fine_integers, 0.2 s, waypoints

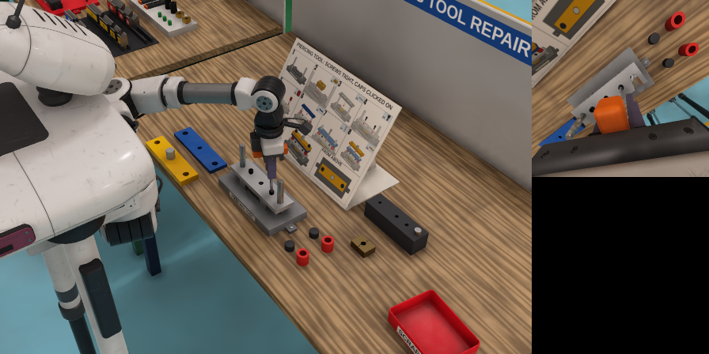R 640 83 139, 3 0 -100, -43 -90 -1, 21. Base. Camera -26 -871 1140, 42 62 -66, 82 -57 -1
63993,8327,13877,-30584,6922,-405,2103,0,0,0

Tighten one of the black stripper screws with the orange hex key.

63904,8419,14577,-30551,6913,-229,0,-67,24,1
